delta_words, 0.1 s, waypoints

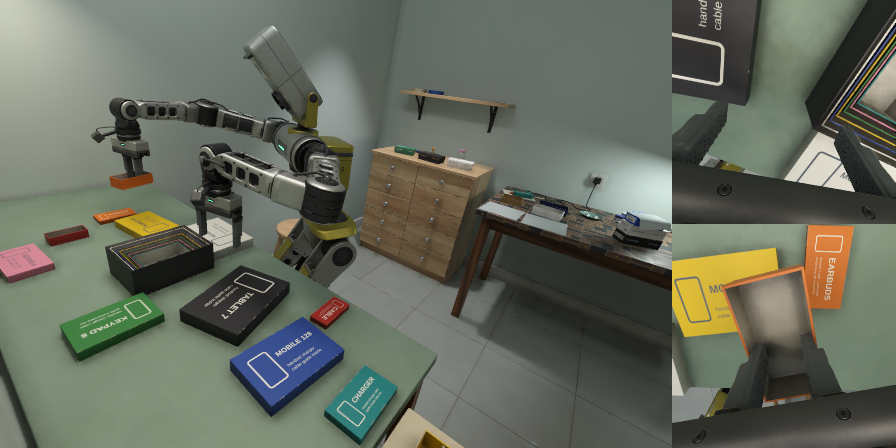R -621 369 1025, 0 100 0, -91 0 42, 32. L -258 409 747, 0 100 0, -91 0 41, 100. Base. Camera 526, 5 41 91, 99 -11 0

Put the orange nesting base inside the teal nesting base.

R right 1 tipaway 0 open 3 L right 0 tipaway 0 B500500506
